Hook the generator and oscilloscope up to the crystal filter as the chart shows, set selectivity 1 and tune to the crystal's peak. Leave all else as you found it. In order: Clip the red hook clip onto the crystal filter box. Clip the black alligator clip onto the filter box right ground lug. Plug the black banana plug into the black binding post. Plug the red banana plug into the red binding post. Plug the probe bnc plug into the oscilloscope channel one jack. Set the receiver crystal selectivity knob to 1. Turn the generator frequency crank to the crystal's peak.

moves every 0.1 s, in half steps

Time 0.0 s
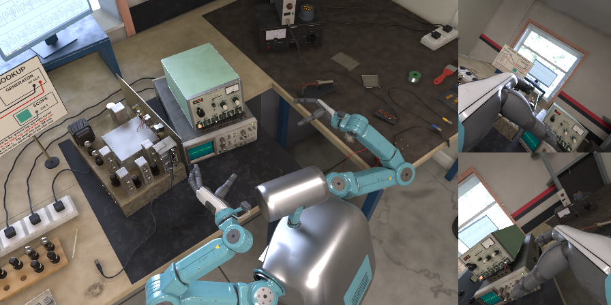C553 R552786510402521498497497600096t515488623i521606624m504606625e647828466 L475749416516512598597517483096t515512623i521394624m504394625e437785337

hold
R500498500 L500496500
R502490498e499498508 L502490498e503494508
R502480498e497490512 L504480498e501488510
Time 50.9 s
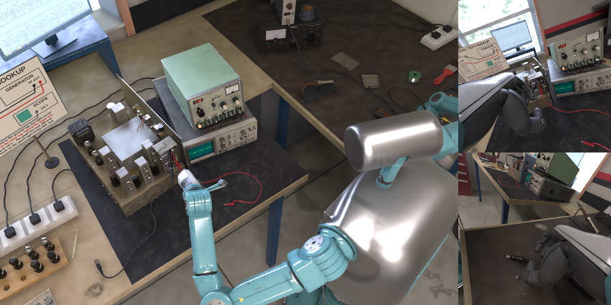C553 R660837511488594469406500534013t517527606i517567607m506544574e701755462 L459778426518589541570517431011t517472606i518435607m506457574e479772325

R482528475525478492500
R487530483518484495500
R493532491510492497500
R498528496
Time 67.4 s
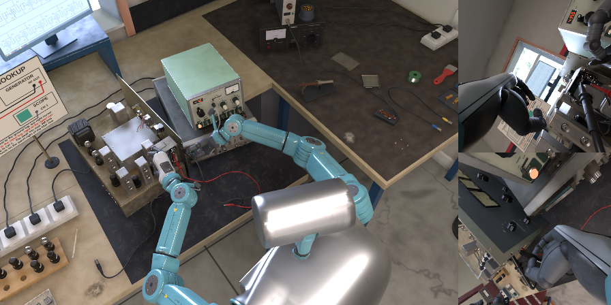C553 R444796469411506455494596525001t517534606i519556608m506545562e554775453 L416781452436560548520573435011t517472606i518435607m506457574e437784342

hold
hold
hold
hold
R498500504498496496500
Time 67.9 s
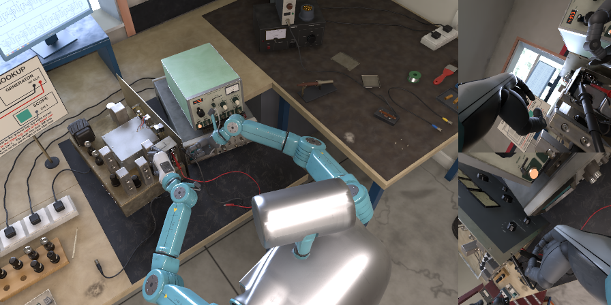C553 R444796470411506454494597525001t517534606i519556608m506545562e554775453 L416781452436560548520573435011t517472606i518435607m506457574e437784342

R498500506495488492500
R496498506493480491500
R494496506493478489500
R492496505495484492500
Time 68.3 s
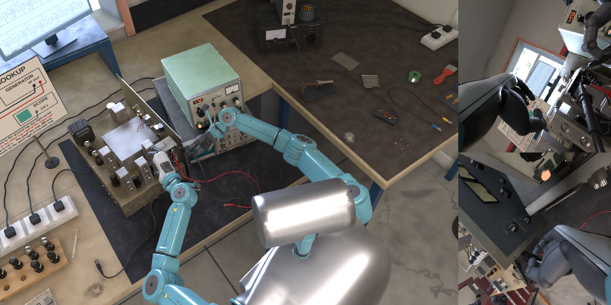C553 R443796471419510442497598520001t517534606i519556608m506545562e545770452 L416781452436560548520573435011t517472606i518435607m506457574e438784342

R492496503498494496500
hold
hold
hold
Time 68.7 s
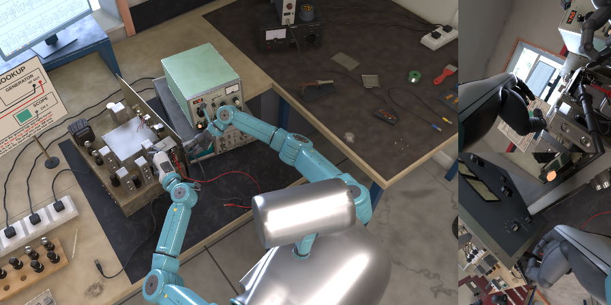C553 R442796471420510441498598520001t517534606i519556608m506545562e541768451 L417781452436560548520573435011t517472606i518435607m506457574e438784342

hold
R498502502
R494500504t502512495i503488492
R492498505t502513494i503487491
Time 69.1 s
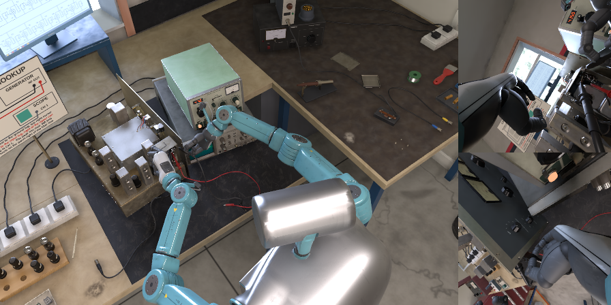C553 R442796471420510441498598520001t517535606i519556608m506545562e540768451 L416781452436560548520573435011t517472606i518435607m506457574e437784342

R490498505
R492498507
R492498507
hold
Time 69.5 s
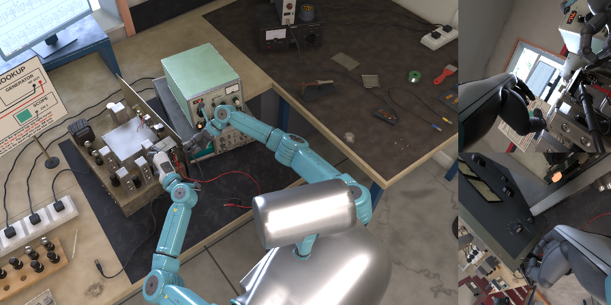C553 R441796472420510441498598519000t517535606i519556608m506545562e537766450 L417781452436560548520574435011t517472606i518435607m506457574e438784342

hold
hold
R498500504
R502500502
R504502502
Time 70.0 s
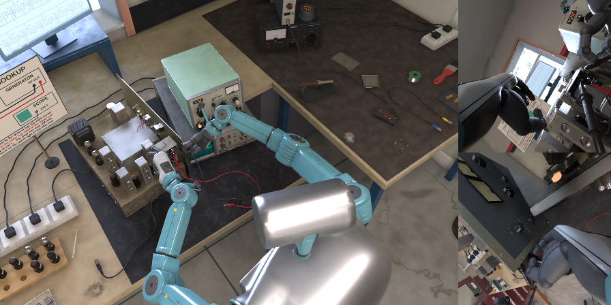C553 R441796472420510441498598520000t517535606i519556608m506545562e538767450 L417781452436560548520574435011t517472606i518435607m506457574e437784342

R508502499
hold
R506502500
hold
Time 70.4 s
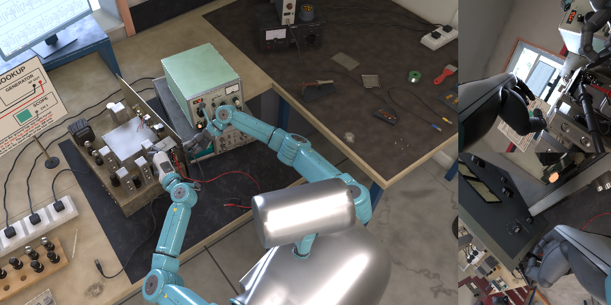C553 R442796472419510442498598520000t517535607i519556608m506545562e540768451 L417781452436560548520573435011t517472606i518435607m506457574e437784342

hold
hold
hold
R504502498
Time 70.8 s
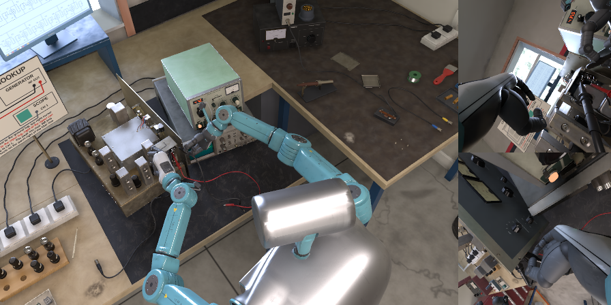C553 R442796471420510442498598520000t517535607i519556608m506545562e540768451 L416781452436560548520573435011t517472606i518435607m506457574e437784342

R508502495
R510502495
hold
R498498502
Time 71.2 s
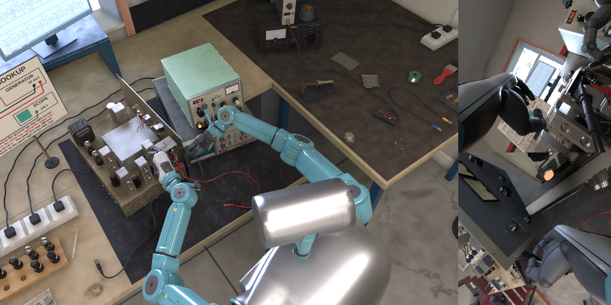C553 R443796471419510442498598520000t517535607i519556608m506545562e543769451 L417781452436560548520573435011t517472606i518435607m506457574e437784342

R494498504
hold
R498500500
hold
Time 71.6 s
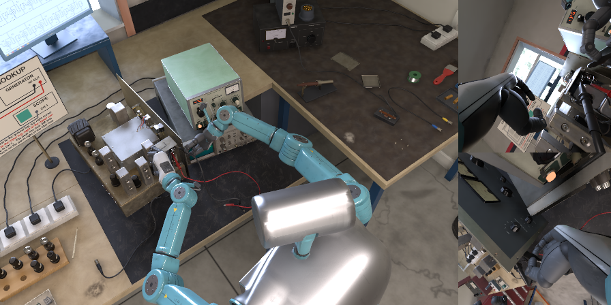C553 R442796471419510442498598520000t517535607i519556608m506545562e541768451 L416781452436560548520573435011t517472606i518435607m506457574e437784342

hold
R496498500i503486490
R494498502t502513493
R492498505i503485490
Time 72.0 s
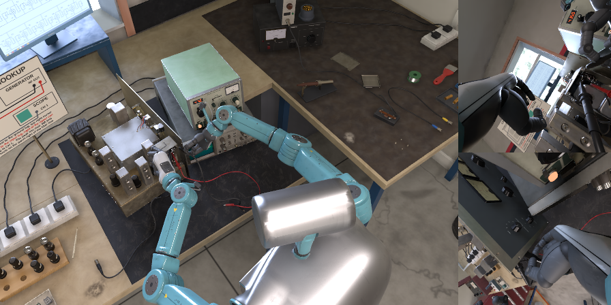C553 R442796471420510441498598520000t518535607i519556608m506545562e540768451 L416781452436560548520573435011t517472606i518435607m506457574e437784342

R492498505
R490498505
R491496507
hold
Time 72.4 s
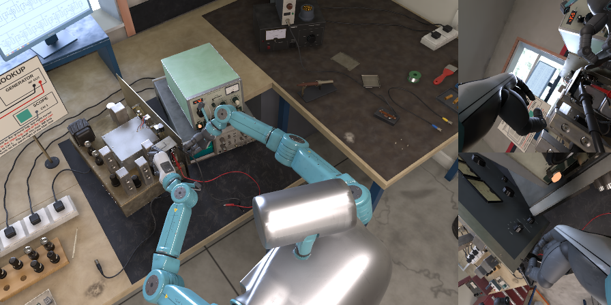C553 R441796472420510441498598519000t517535606i519556608m506545562e537766449 L417781452436560548520574435011t517472606i518435607m506457574e438784342

hold
hold
R498498504
R500500502
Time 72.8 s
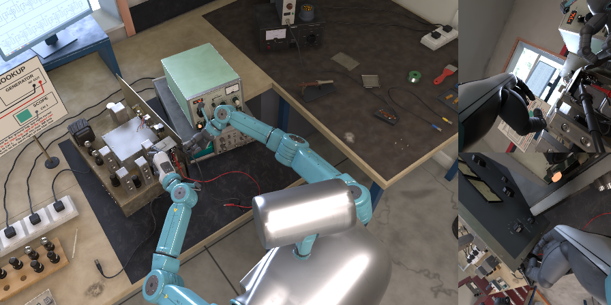C553 R441796472420510441498598520000t517535606i519556608m506545562e538767450 L417781452436560548520573435011t517472606i518435607m506457574e438784342

R504500500
R506502500
R506502500
hold
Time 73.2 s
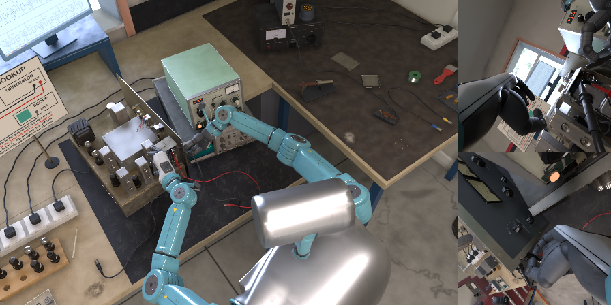C553 R441796472419510442498598520000t517535607i519556608m506545562e540768450 L416781452436560548520573435011t517472606i518435607m506457574e437784342

hold
R500500498
hold
hold
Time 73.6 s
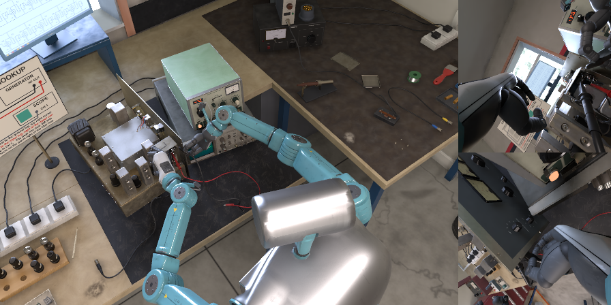C553 R442796471420510442498598520000t517535607i519556608m506545562e540768450 L416781452436560548520573435011t517472606i518435607m506457574e437784342

hold
hold
hold
hold
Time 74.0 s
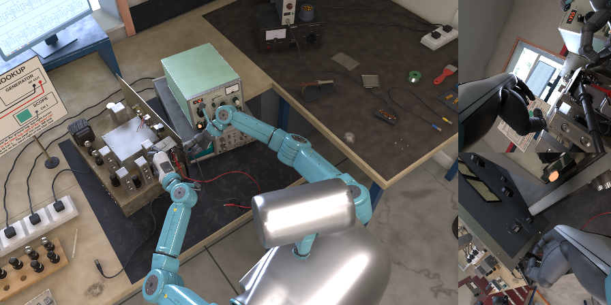C553 R442796471420510442498598520000t517535607i519556608m506545562e540768450 L416781452436560548520573435011t517472606i518435607m506457574e437784342

hold
hold
hold
hold
hold
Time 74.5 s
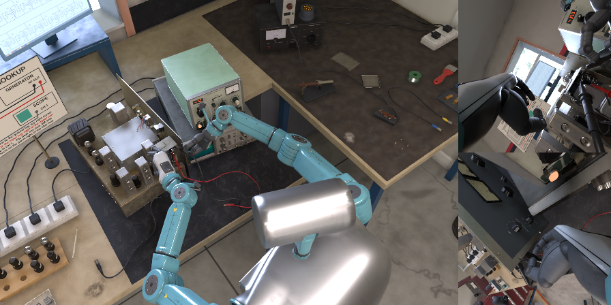C553 R442796471420510442498598520000t517535607i519556608m506545562e540768450 L416781452436560548520573435011t517472606i518435607m506457574e437784342

hold
hold
hold
hold
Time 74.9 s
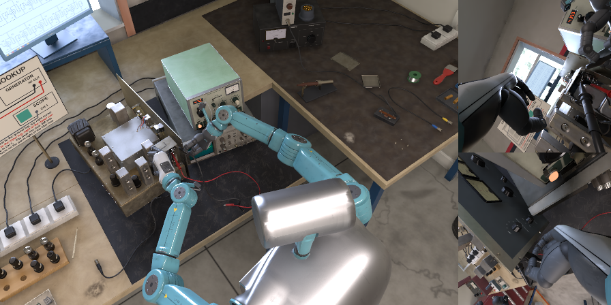C553 R442796471420510442498598520000t517535607i519556608m506545562e540768450 L416781452436560548520573435011t517472606i518435607m506457574e437784342

hold
hold
hold
hold
